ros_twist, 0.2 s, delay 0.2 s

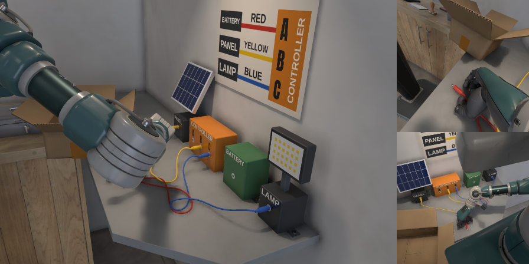R 315 -59 912, -33 -1 -94, -3 100 0, 13, tips 17 28 106, 18 67 108, 6 43 74, -10 40 67, -22 39 60. Base. Camera 88 -869 1410, 48 79 -38, 86 -51 3

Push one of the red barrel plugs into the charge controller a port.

twist: {linear: {x: 0.002, y: -0.002, z: -0.010}, angular: {x: 0.00, y: 0.00, z: 0.00}}
gripper: {position: 0.013}
thumb: {thumb_x: 0.000, thumb_y: 0.000, thumb_z: 0.000}
index: {index_x: 0.000, index_y: 0.000, index_z: 0.000}
middle: {middle_x: 0.000, middle_y: 0.000, middle_z: 0.000}
ring: {ring_x: 0.000, ring_y: 0.000, ring_z: 0.000}
little: {little_x: 0.000, little_y: 0.000, little_z: 0.000}
cmd_vel: {linear: {x: 0.000, y: 0.000}, angular: {z: 0.00}}
